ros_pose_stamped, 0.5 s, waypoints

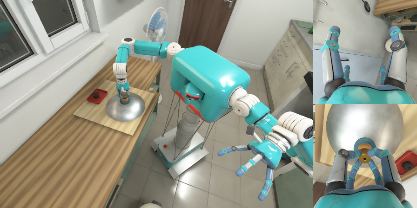R 445 -260 117, 0 0 -100, 36 -93 0, 22, tips 0 -18 122, 17 0 122, 0 18 122, -18 0 122. L 383 460 381, 84 -1 -54, -4 -100 -5, 126, tips 0 73 123, 73 0 123, 0 -73 123, -73 0 123. Base. Camera 695 430 847, -40 -53 -75, -83 55 6
right_pose: {position: {x: 0.4455, y: -0.2600, z: 0.1170}, orientation: {x: -0.983, y: -0.182, z: -0.001, w: 0.002}}
right_gripper: {position: 0.0221}
right_thumb: {thumb_x: 0.0000, thumb_y: -0.0177, thumb_z: 0.1222}
right_index: {index_x: 0.0173, index_y: 0.0000, index_z: 0.1222}
right_middle: {middle_x: 0.0000, middle_y: 0.0178, middle_z: 0.1223}
right_ring: {ring_x: -0.0182, ring_y: 0.0000, ring_z: 0.1219}
left_pose: {position: {x: 0.3826, y: 0.4602, z: 0.3806}, orientation: {x: -0.877, y: 0.031, z: -0.479, w: 0.010}}
left_gripper: {position: 0.1261}
left_thumb: {thumb_x: 0.0000, thumb_y: 0.0727, thumb_z: 0.1231}
left_index: {index_x: 0.0728, index_y: 0.0000, index_z: 0.1231}
left_middle: {middle_x: 0.0000, middle_y: -0.0728, middle_z: 0.1231}
left_ring: {ring_x: -0.0728, ring_y: 0.0000, ring_z: 0.1231}
base: {forward: 0.0000, left: 0.0000, turn_left: 0.000}

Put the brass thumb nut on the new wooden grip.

right_pose: {position: {x: 0.4461, y: -0.2603, z: 0.1184}, orientation: {x: -1.000, y: -0.030, z: 0.001, w: 0.000}}
right_gripper: {position: 0.0289}
right_thumb: {thumb_x: 0.0000, thumb_y: -0.0219, thumb_z: 0.1229}
right_index: {index_x: 0.0215, index_y: 0.0000, index_z: 0.1228}
right_middle: {middle_x: 0.0000, middle_y: 0.0218, middle_z: 0.1229}
right_ring: {ring_x: -0.0224, ring_y: 0.0000, ring_z: 0.1224}
left_pose: {position: {x: 0.3834, y: 0.4600, z: 0.3804}, orientation: {x: -0.877, y: 0.031, z: -0.479, w: 0.010}}
